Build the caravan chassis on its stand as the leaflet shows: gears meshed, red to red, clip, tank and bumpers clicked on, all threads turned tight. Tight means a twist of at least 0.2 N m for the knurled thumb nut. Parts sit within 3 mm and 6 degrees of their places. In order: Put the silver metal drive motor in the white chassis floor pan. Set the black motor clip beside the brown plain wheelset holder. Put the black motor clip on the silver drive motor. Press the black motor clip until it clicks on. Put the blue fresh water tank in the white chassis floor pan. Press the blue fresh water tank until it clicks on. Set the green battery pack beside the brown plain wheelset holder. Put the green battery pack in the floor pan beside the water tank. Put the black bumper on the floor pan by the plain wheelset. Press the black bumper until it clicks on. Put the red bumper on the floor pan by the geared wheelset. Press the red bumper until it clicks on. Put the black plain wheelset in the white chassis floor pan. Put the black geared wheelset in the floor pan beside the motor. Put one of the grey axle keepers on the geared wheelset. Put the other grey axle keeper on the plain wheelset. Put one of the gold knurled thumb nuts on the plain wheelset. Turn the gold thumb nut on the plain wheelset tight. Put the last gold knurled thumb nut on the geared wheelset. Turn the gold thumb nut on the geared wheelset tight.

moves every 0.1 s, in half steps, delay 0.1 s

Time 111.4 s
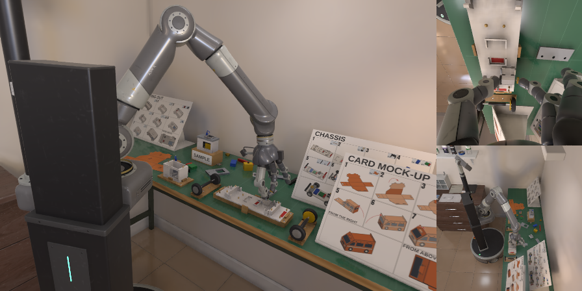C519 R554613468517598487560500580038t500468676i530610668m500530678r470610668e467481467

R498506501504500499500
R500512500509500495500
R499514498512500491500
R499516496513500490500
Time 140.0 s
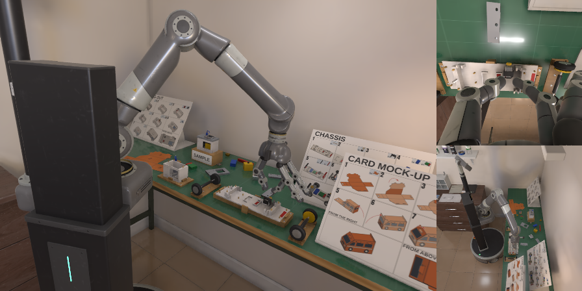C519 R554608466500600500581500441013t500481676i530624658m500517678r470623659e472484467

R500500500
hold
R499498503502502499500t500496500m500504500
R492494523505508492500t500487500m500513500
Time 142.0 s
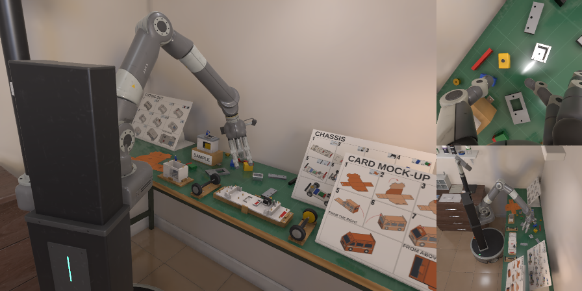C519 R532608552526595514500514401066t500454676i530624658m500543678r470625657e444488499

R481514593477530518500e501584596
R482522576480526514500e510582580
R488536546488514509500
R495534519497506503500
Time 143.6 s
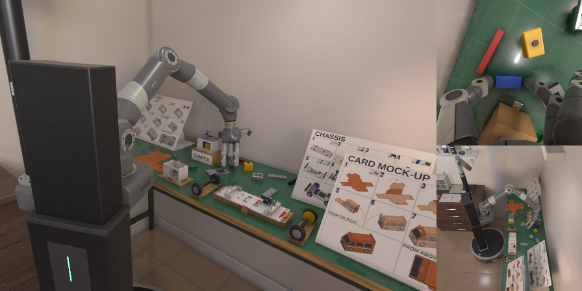C519 R528626568517598495481498402066t500454676i530624658m500543678r470625657e447510520

hold
hold
Rt500505500m500495500
hold
Rt500505500m500495500
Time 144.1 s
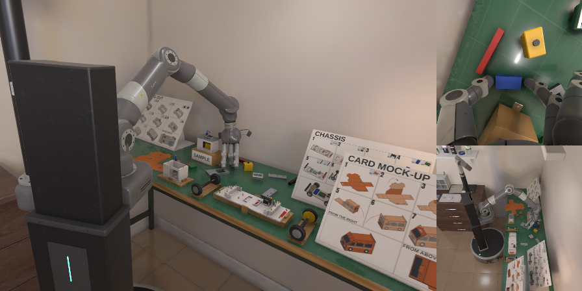C519 R528626568517598495481499402060t500457676i530624658m500540678r470625657e447510520

Rt500505500m500495500
Rt500505500
Rt500503499m500495499r500499501
Rt500511498i500498502m500484496r500495505
Rt500516496i500493506m500476493r500493506
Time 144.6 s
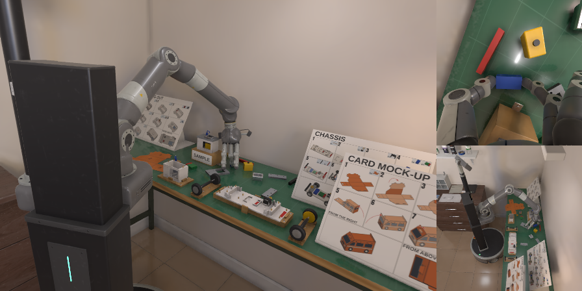C519 R528626568517598495481499402051t500461676i530624658m500535678r470624657e447510520

Ri500490508m500478494r500493506
Rt500514497i500490507m500481495r500492506
R500496500t500511498i500492506m500484496r500492506
R500490500t500510498i500492505m500486497r500492506
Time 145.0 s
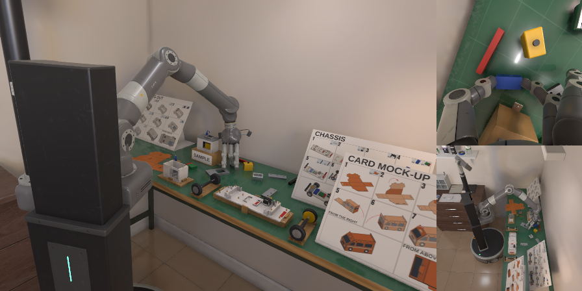C519 R528626568517598495481499402048t500462675i530613667m500534677r470615665e447510520

R500480500t500509498i500492505m500488497r500492505
R500472500t500508499i500493504m500488498r500492505
R500466500i500493504m500489498
R500462500t500507499i500494503r500494503
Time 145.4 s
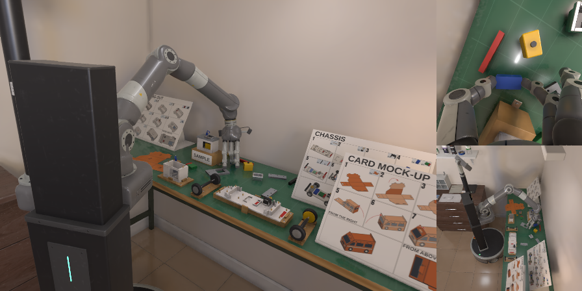C519 R528622568517598495481499402049t500462675i530604672m500534678r470606671e446508519

R500468500i500495503m500490498
Rt500506499i500496502m500491498r500496502
Rt500505499m500492498r500496502
Ri500499500
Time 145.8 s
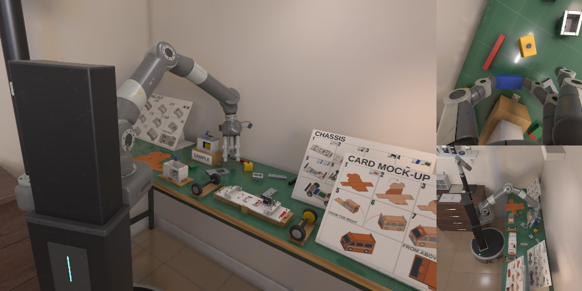C519 R528616568517598495481499402049t500462676i530598675m500534678r470600674e446506518

Rr500498500
R500488494502500499500
R499466487504502499500m500491498
R500454468513504495500i500499500
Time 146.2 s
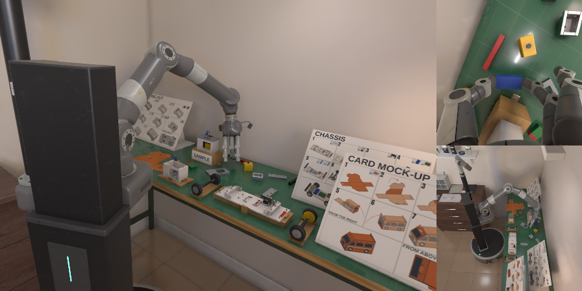C519 R528615567517598496481500402050t500462676i530598675m500535678r470597675e444503516

R500460440523504489500t500506499r500499501
R498464419531506486500i500498501
R499468408534510487500
R500472401534510487500e483426395
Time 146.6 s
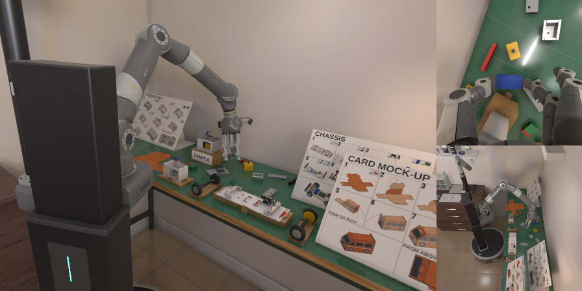C519 R529606554526596514477520405049t500462676i530596675m500535678r470597675e440485497

R502476394530510488500e489438395
R501482388524512491500
R502488383515514494500
R504494383506516498500
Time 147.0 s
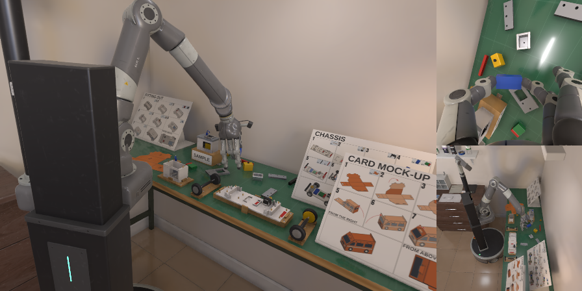C519 R529601530536588531472542414049t500462676i530596676m500535678r470596676e439473473

R502502385497518503500
R504508385487518511500
R505514386478518519500e498500505
R507520386469520525500e508512538
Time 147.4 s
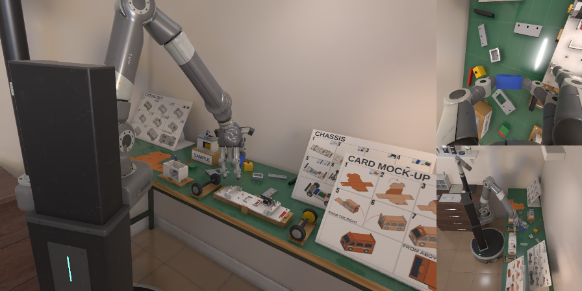C519 R529601504535591523459537417049t500462676i530596676m500535678r470596676e437470465

R510524389462520530500e519524572
R509530398460520530500e534538592
R509538417465516525500
R505542453478510515500
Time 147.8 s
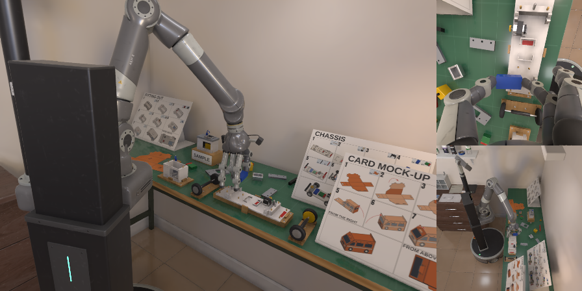C519 R530608480517598495443506418049t500462676i530595676m500535678r470596676e444477481

R502534482
R500516496
hold
hold
